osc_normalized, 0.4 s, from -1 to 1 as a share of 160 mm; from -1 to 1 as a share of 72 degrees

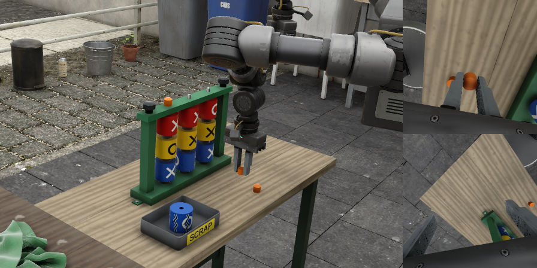R 446 -233 326, 0 0 -100, -70 72 0, 110. L 432 123 78, 0 0 -100, 96 -29 0, 21. Base. Camera 56 1536 783, 31 -87 -38, -93 -36 6

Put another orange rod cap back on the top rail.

[0.000, 0.000, 0.000, 0.000, 0.000, 0.000, -1.00, 0.280, 0.013, 0.542, 0.000, 0.000, 0.000, 0.84, 0.000, 0.000, 0.000]
